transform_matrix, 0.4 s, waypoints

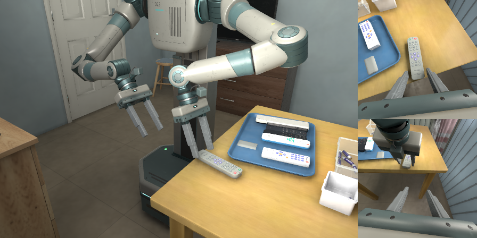R 529 230 70, 12 68 -72, 99 -17 0, 61. L 485 416 33, 8 41 -91, 98 -18 0, 62. Camera 1159 794 526, -73 -52 -44, -58 81 0
right matrix: 0.122 0.986 0.117 0.529 0.709 -0.169 0.684 0.230 0.694 -0.001 -0.720 0.070; gripper: 0.061
left matrix: 0.166 0.983 0.078 0.485 0.893 -0.184 0.411 0.416 0.418 0.002 -0.908 0.033; gripper: 0.062

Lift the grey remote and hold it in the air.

right matrix: 0.127 0.985 0.119 0.529 0.705 -0.174 0.687 0.230 0.698 -0.004 -0.716 0.070
left matrix: 0.264 0.960 0.092 0.475 0.883 -0.278 0.379 0.424 0.389 -0.019 -0.921 0.069; gripper: 0.065
